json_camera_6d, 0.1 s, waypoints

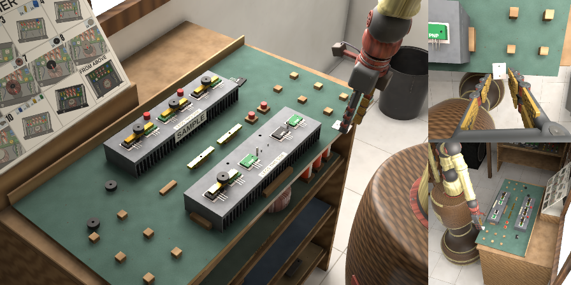R 318 -54 1321, -10 67 74, 56 -57 60, 40. Base. Camera 890, -2 -74 -67
{"arm": {"position": [0.318, -0.054, 1.321], "rotation": [-0.820, -0.477, 0.317, 0.563, -0.570, 0.599], "gripper": 0.040}, "base": [0.000, 0.000, 0.000]}

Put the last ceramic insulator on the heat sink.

{"arm": {"position": [0.317, -0.050, 1.325], "rotation": [-0.817, -0.479, 0.319, 0.566, -0.568, 0.597], "gripper": 0.040}, "base": [0.000, 0.000, 0.000]}
